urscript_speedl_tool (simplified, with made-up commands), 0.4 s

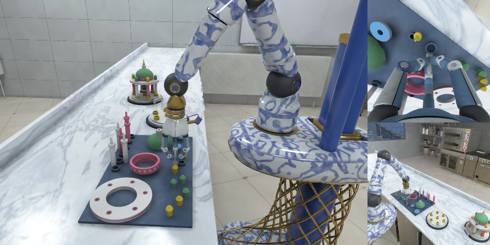R -18 460 738, 0 100 0, 1 0 -100, 4, tips 0 -9 147, 9 5 146, -9 5 147. Base. Camera 509, 1 41 91, 100 -2 0

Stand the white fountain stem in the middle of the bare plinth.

speedl(in_tool([-0.005, -0.040, -0.114, 0.00, 0.00, 0.00]), a=5)
rq_move(255)
set_thumb([0.000, 0.000, 0.000])
set_index([0.000, 0.000, 0.000])
set_middle([0.000, 0.000, 0.000])
set_base([0.000, 0.000, 0.000])
